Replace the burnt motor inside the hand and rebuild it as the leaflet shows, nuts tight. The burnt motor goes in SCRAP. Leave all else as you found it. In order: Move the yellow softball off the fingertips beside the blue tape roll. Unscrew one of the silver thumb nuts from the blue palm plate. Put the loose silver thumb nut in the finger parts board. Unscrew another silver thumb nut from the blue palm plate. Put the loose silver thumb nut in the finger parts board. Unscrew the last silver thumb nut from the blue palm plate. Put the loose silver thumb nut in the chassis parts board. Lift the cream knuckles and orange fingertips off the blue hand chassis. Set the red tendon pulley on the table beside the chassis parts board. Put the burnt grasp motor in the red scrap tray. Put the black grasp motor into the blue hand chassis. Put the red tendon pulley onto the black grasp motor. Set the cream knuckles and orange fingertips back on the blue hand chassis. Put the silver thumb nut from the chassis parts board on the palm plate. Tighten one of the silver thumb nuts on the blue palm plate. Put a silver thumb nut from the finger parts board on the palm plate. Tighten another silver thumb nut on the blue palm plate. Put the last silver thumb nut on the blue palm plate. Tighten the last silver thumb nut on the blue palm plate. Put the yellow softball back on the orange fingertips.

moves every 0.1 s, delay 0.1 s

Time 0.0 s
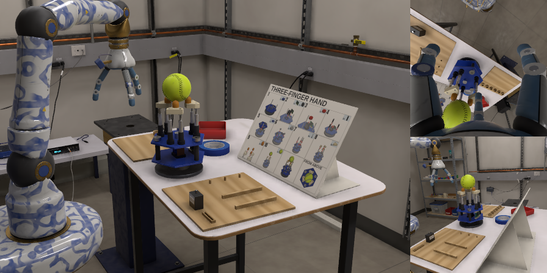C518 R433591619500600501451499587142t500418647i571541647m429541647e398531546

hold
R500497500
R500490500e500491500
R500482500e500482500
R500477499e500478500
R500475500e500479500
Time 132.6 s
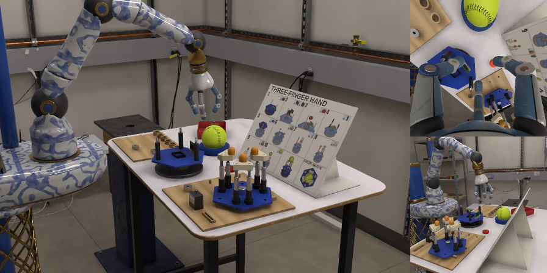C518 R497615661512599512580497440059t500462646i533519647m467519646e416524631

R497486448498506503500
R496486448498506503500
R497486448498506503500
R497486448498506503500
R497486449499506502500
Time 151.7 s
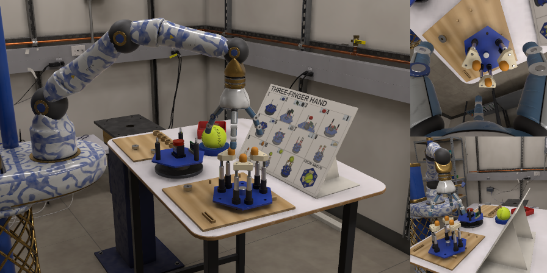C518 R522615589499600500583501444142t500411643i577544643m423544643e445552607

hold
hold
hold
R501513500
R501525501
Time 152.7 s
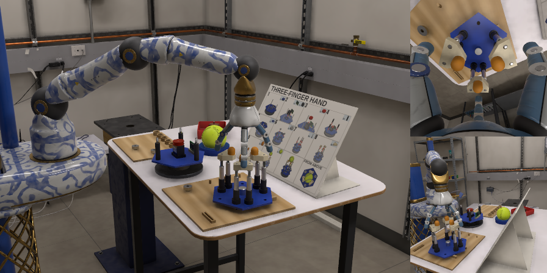C518 R525628586500600500583500444142t500411642i577544643m423544643e447556606

R499502500
hold
hold
R500500500t500503502i497498502m504497502
R500501500t500509505i492496504m509495504
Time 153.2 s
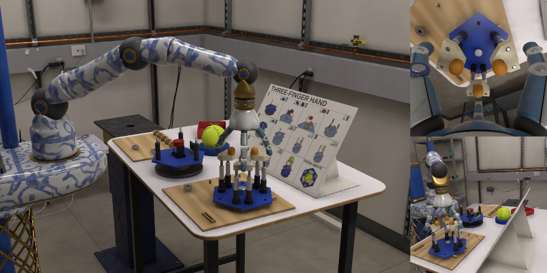C518 R525629586500600500583500444142t500411643i577544643m423544643e447556606

Rt500512504i489494504m512493503
Rt500510502i490494502
R500500500m503498501
Rt500493498i498499500m499500501
Rt500496500i494496503m509495503
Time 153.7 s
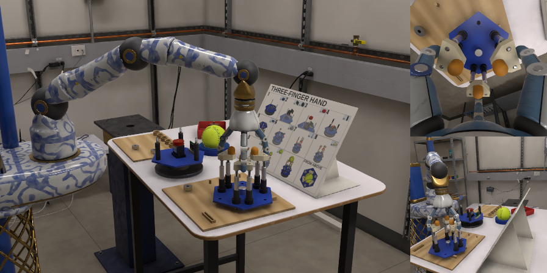C518 R525630586500600500583500444140t500421646i566538646m432539646e447556606

Rt500505502i483490504m520488504
Rt500517504i472484504m531482503
R500498500t500518504i470484503m531483502
R500490500t500517504i470485503
R499480501m530485503
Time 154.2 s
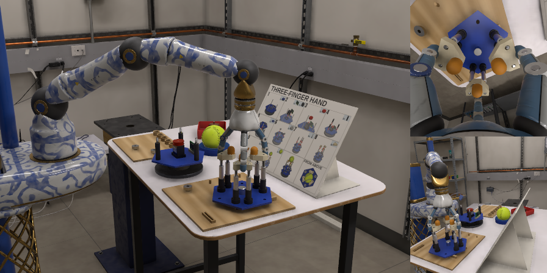C518 R525628585500600500583500444134t500421646i564535647m436536647e447556606

R494474506
R490473513
R483472522
R478471528
R475471530i470485503
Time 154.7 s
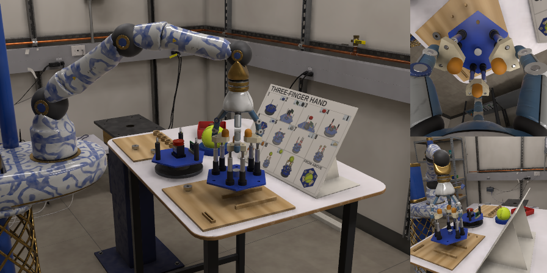C518 R518614595501600499583499444135t500421647i564535647m436536647e439543611

R475471531m531484503
R475471531e474474510
R475472531
R474474531m530485502
R474477532
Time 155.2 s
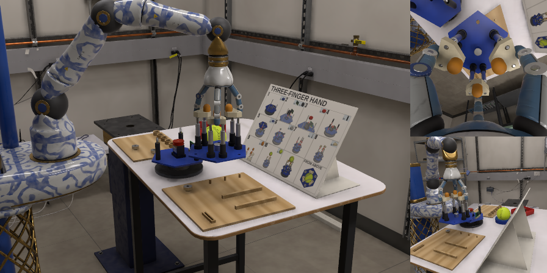C518 R504600612501600499583499444134t500421646i564535648m436536647e423528618

R474482533i470486503
R473487534
R472492536
R471496537
R470499536m531485503
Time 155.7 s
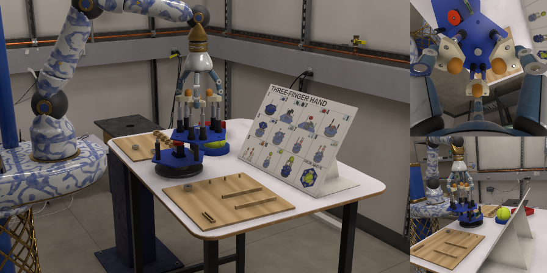C518 R489595632501600499583499444135t500421647i564536647m436536647e409520625

R470500536i469486503
R471500537
R473501535
R481506523
R491509511
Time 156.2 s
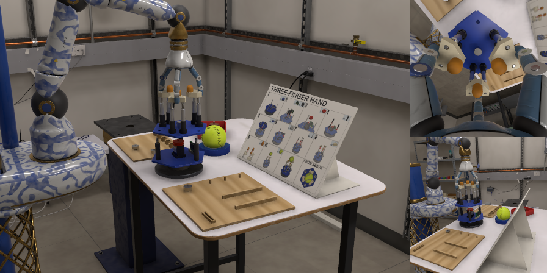C518 R475597650500600500583499444134t500421647i564536648m436536647e399516629

R498506503m531485502
hold
hold
hold
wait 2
Rt501516504
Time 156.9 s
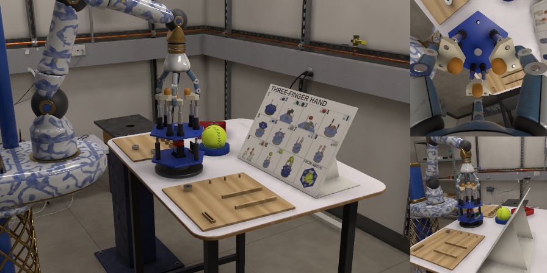C518 R474599651500600500583500444134t500421647i564536648m436536647e399516629

Rt501516504
Rt501516504
Rt501516504
Rt501516504
Rt501516504
Rt501516504
Rt501516504
Rt501516504
Rt501516504
Rt501516504
Rt501516504i469487503
Rt501516504
Rt501516504
Rt501516504i469486503
Rt501516504
Rt501516504m532486503
Rt501516504
Rt501516504
Rt501515504
R499499500t501515504
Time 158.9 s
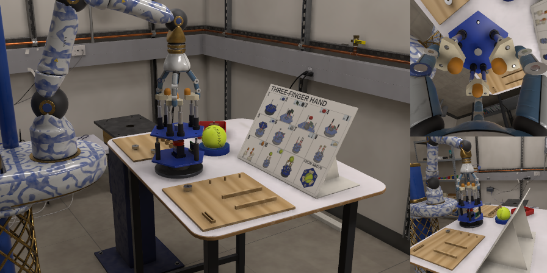C518 R474599651500600500583500444135t500421647i564536648m436537647e399516629

R500502499500499500500t501515504
R501505499t501515504
R501505499t501515504
R500504499t501515504
R499503499t501515504i468487503
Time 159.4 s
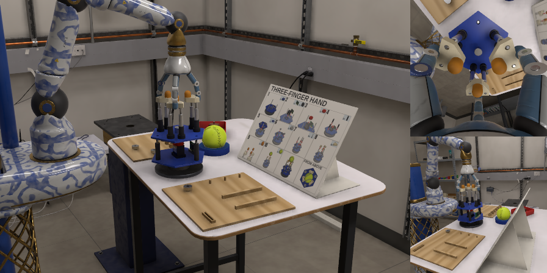C518 R475602651500600500583500444135t500421647i564536648m436537647e400517629

R500502500t501516504
Rt501516504
R500499500t501515504
Rt501515504
Rt501515503m532485502
Rt501515503
Rt501515504
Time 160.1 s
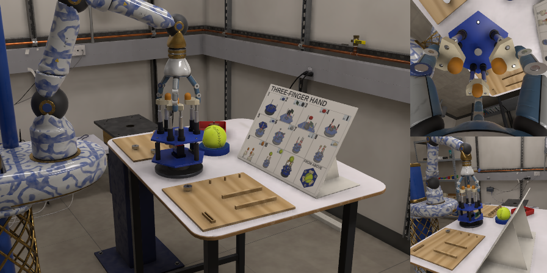C518 R474603651500600500583500444135t500421647i564536648m436537647e400517629

Rt501515504
Rt501515504
Rt501515504
Rt501515504
Rt501515504
Rt501515504
Rt501515504
Rt501515504
Rt501515503m532486502
Rt501515503
Rt501515503
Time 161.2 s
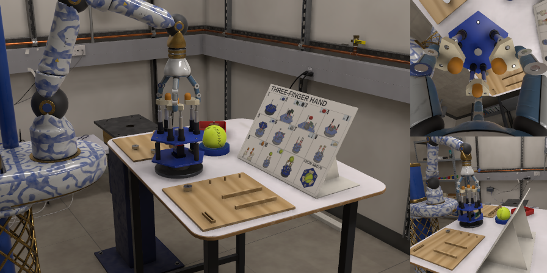C518 R475603651500600500583500444135t500421647i564536648m436536647e400517629

Rt501515504
Rt502515504i468486503
Rt502515504
R500499500t502515504
R500502499t502515504
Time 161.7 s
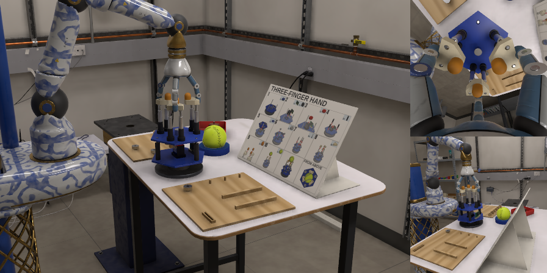C518 R475603651500600500583500444135t500421647i564536648m436536647e400517629

R499504499t502515504
R499504499t502515504
R499504500t502515503
R500504500t502515503
R500503500t502515503
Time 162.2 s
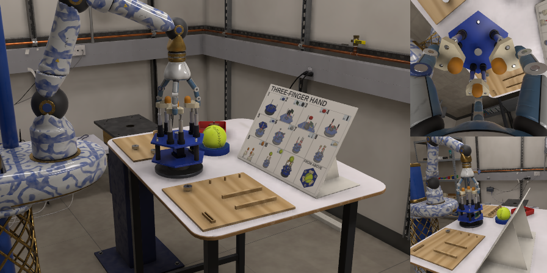C518 R474606650500600500583500444135t500421646i564536648m436536647e401517629

Rt502515504
Rt502515504
Rt502515504m533486503
Rt502515504
Rt502515504
Rt502515504
Rt502515504
Rt502515504
Rt502515504
Rt502515504
Rt502515504
Rt502515504
Rt502515504
Rt502515503m533486502
Rt502515503
Rt502514504
Rt502514504
Rt502514504
Rt502512503i473488503m528488503
Rt501505502i489495503m511495503
Rt500499500i501500500m499500500
Rt500499500i501501500m499501500
Rt500499500i501501500m499501500
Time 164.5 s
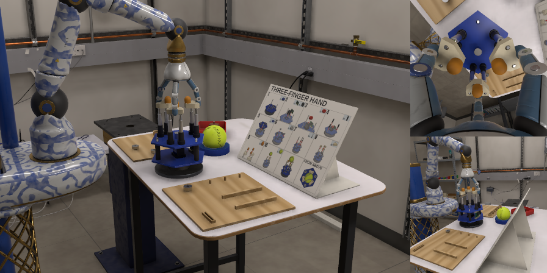C518 R474606650500600500583500444139t500419646i566537647m434537647e401517629

Rt500498501i501501501m499501501
Rt500496499i503502500m497502500
Rt500492496i508505497m492505497
Rt500495496i507505496
Rt500498498m494504497
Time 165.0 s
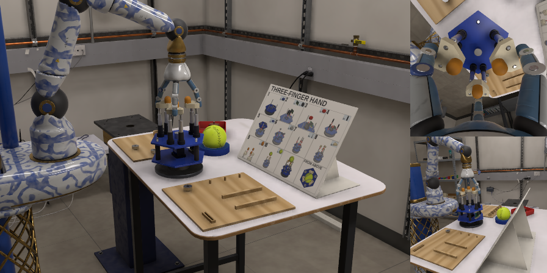C518 R474607650500600500583500444142t500412644i572541646m428541646e401517629

Ri503502498
hold
hold
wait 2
R500489500
R500476500
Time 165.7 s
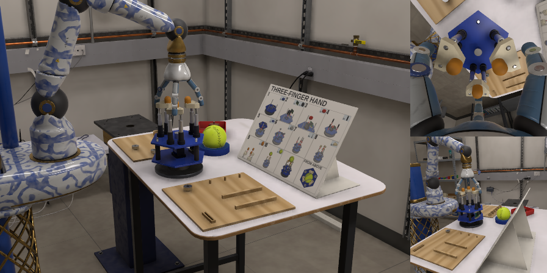C518 R474606650500600500583500444142t500412643i576543644m424544644e400517629

R500470499
R500470500
R500480500
hold
hold
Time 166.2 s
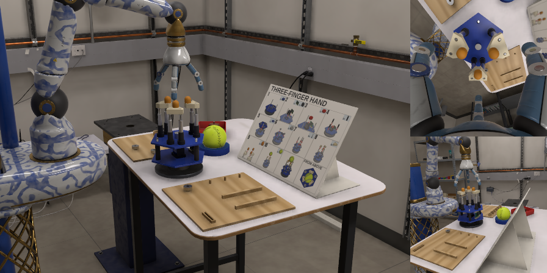C518 R474593650500600500583500444142t500412643i576543644m424544644e397516629

hold
R500500500
R499499492500501500500t500506504i496498503m506497503
R497496473500505500500t500512504i492495503m510494503
R495493457499507500500t500513503i489494503m512493503
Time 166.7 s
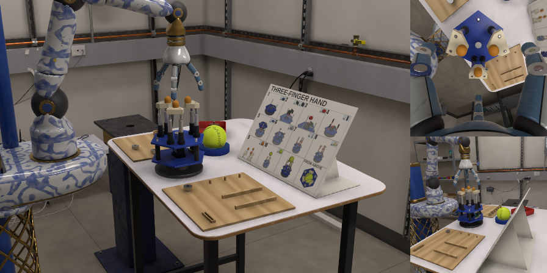C518 R474592645500600500581500442142t500417646i573542645m429541646e396515627

R495492451499508500500i490495501m509495501
R496496454499508501500t500503500i490495500m510495500
R498503458499508501500i490494500m509495500
R500511463499509501500t500505500i490494500m509495500
R503520470498509500500t500509500i490494500m509494500
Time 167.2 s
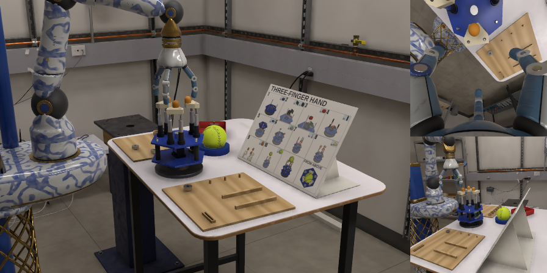C518 R472593620499600499571500429118t500427647i556532647m444532647e393515624

R506530477498508500500t500510500i490494500m509494500
R509538483499508500500t500509500i490494500m509494500
R510543486499508500500t500508500i490494500m510495500
R511546487498508500500t500508500i490494500m510495500
R511546488499508500500t500509500i490494500m510494500
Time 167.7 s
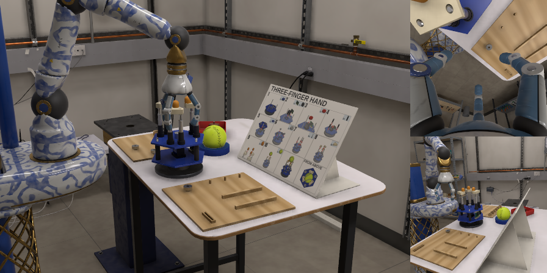C518 R477614610497600497559499419086t500442647i541524647m458524647e405518622

R511546488499508499500t500510500i490494500m510494500e528513493
R511546488499508499500t500510500i489494500m511494500
R511546489499508499500t500509500i491495500m510494500
R510544490499507499500t500512500i495497500m505497500
R507540494499505499500t500512500i497498500m504498500
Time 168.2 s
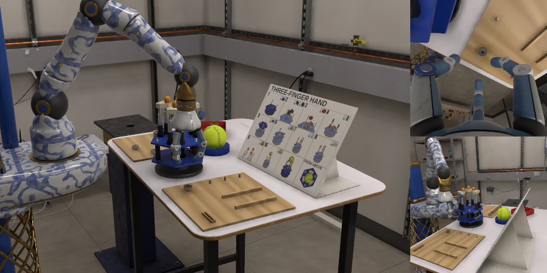C518 R482640604496600496546498411055t500457647i528516647m472516647e422527618

R504530497t500513500
R501515499t500508498i488493496m512493496
Rt500502500i499500500m501499500
Rt500502500m498501500
hold
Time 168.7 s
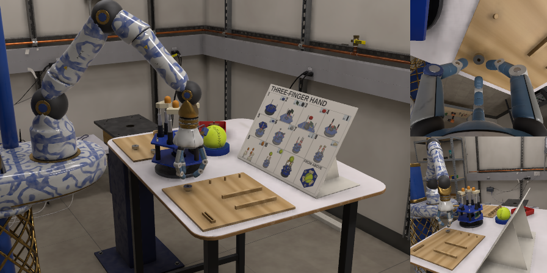C518 R483648603497600496544497410041t500468647i523514646m477513646e427531618

R501504500
R500513500
R500519500
R500517500
R500513500
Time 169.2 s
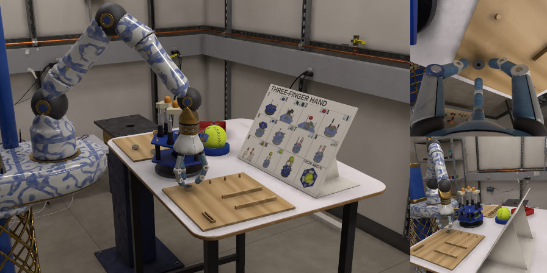C518 R483655603497600496544497410043t500470647i526515647m474515647e430534618

R500510500
R500508500
hold
hold
hold
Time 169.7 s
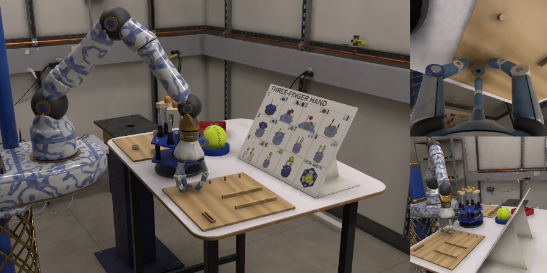C518 R483658603497600496544497410043t500470647i526515647m474515647e432535617

Rt500505500i496497500m504498500
Rt500510500i491495500m509495500
Rt500512500i489494500m510494500
Rt500506500i493496500m510494500
Rt500506500i495497500m505497500
Rt500503498i496498498m503498498
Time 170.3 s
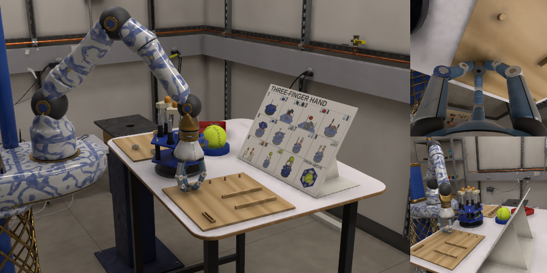C518 R483658602497600496544497410024t500480647i517510648m482510648e432535617

Rt500507497i492495496m507496496
Rt500508496i489493494m510494494
R501495500
R502482501t500508496
R504474503500503500500
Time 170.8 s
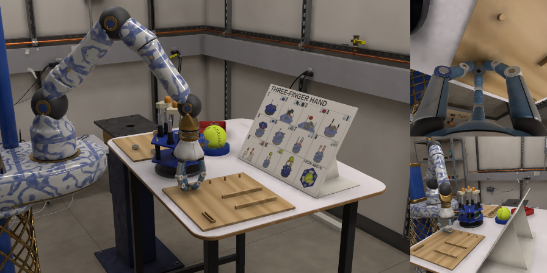C518 R484657603497600496544497410022t500481647i517509647m483510646e430534618

R507478504500510500500t500509496
R510484506500516500500i488494494m510494495
R512487508500518500500
R513487508500518499500
R514488508500518499500
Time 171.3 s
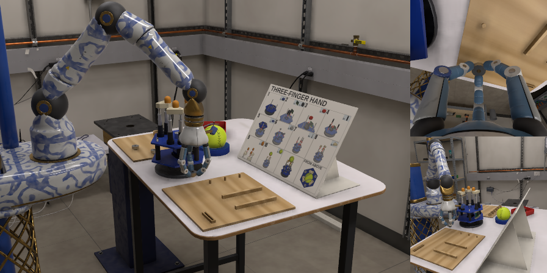C518 R489646606497600497521497402022t500481646i517509647m483510646e429532622

R514488508500518500500
R513487509500518500500
R511487510500517500500
R510488510500517500500
R509488510500518499500e501500504
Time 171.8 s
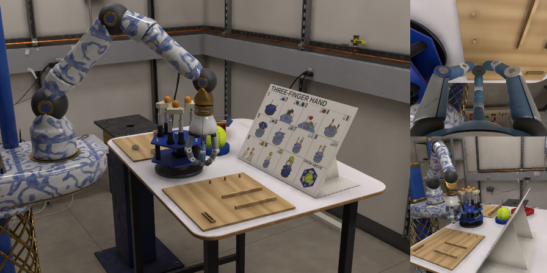C518 R496639611496600498486498401022t500481646i516509647m483510646e430534626

R508487511500518499500
R507487512500518500500
R506488513500518500500
R504488513500518500500
R502487513500518500500
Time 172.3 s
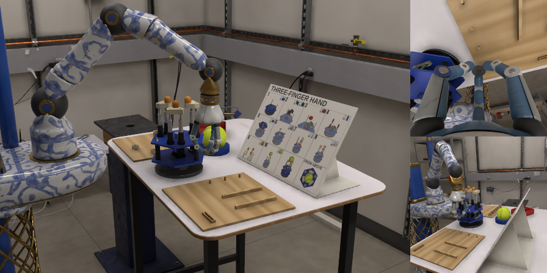C518 R500632618496600500453498412022t500481646i516509647m483510646e430533630

R502487515500517500500
R501487515500517501500
R500487515500518501500
R500487516500518500500
R499488516500518500500
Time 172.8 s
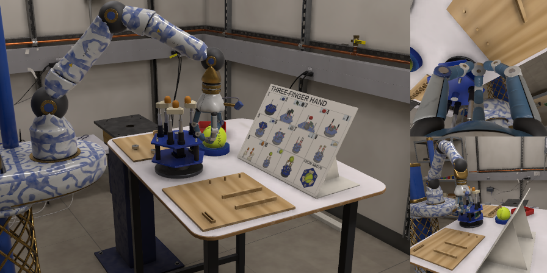C518 R500625626496600501426498433022t500481646i516509647m483510646e428532635

R497490514500518501500
R494492515500515501500
R489493517500510500500
R484495518500505500500m509493495
R478499518500502501500
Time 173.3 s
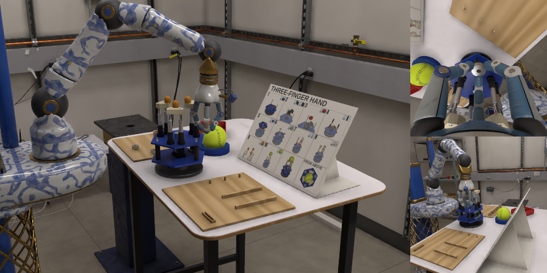C518 R497620635496600503411498455022t500481646i516509647m483510646e422529639

R479502515
R488501508
hold
hold
hold
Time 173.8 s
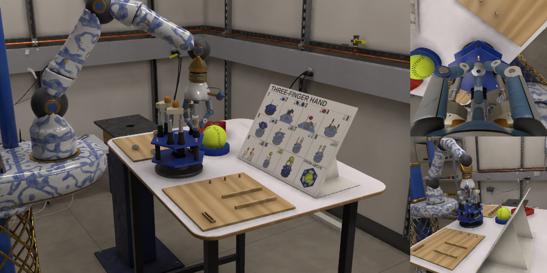C518 R490621640495600503410497456022t500481646i516510647m482509646e418526640

R500508499500500499500
R501516499
R501516499500500499500
R500511500
R499507500
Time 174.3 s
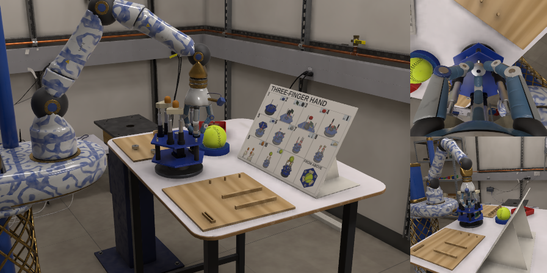C518 R490626640497600503410498456022t500481646i516510647m482509646e420527640

R500506500
R500506500
R500505500m511494495
hold
hold
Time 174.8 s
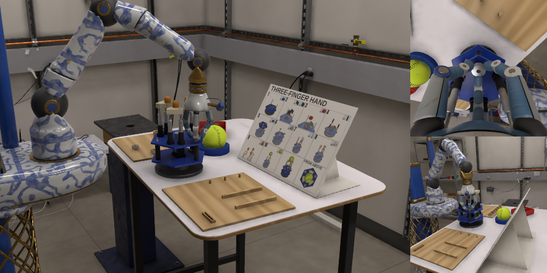C518 R490630640497600503410498456022t500482646i516510647m482510646e421528641

hold
R501500500t500506498i492494496m509495497
Rt500502499i497498499m503498499
Rt500499500i501500500m499500500
Rt500498500i501501500
R500500500t500498500i502501500m499501500
Rt500497500m498501500
Rt500494500i505502500m495503500
Rt500489500i510505499m491505499
